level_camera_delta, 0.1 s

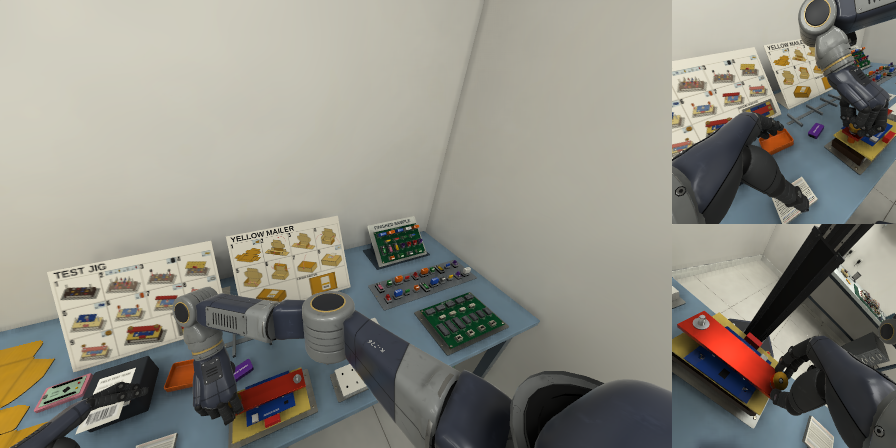R -232 611 223, 0 100 0, 46 0 -89, 22, tips 15 27 125, 24 65 126, 6 64 126, -10 40 66, -21 39 59. L -414 568 161, 53 83 19, 6 19 -98, 96, tips 15 12 123, 21 -106 124, 4 -106 125, -13 -107 122, -28 -104 102. Base. Camera 715, 0 53 85, 100 0 0

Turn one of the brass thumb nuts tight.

R500500501500500500483t501515496i499490498m500494497r500500497l500500497 L500500500 B500500500
